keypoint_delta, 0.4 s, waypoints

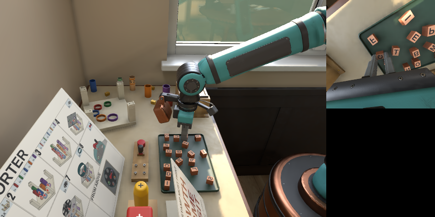R 93 547 641, 0 100 0, -20 0 -98, 19. Camera 572, 2 56 83, 100 -3 0

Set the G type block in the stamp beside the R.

R500462515499501481504501519
